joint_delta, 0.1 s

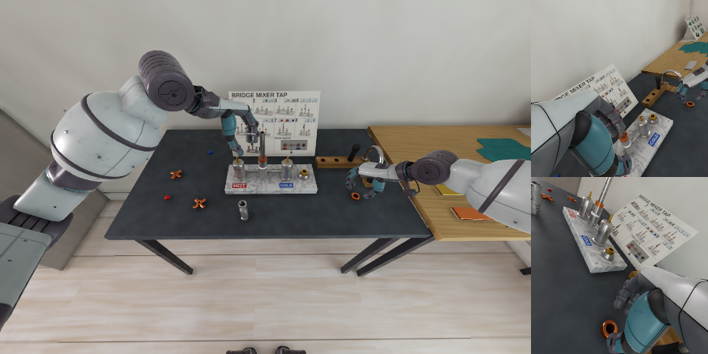R joints 77 79 -74 112 81 -35 -9, 624 -375 836, 3 2 -100, 77 63 3, 46, tips 21 25 153, 34 91 155, 9 91 154. L joints 76 43 -40 124 64 -82 39, 631 62 1063, -11 -25 -96, -88 47 -2, 44, tips 22 -26 153, 34 -91 154, 9 -91 155. Torso joints 458. Base. Head 0 50. Camera 205 0 1411, 64 0 -77, 0 -100 0

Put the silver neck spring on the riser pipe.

R500500500500499500501501t500500500i500500500m500500500 L495515493515534506418500t500500500i500499500m500500500 B500500500
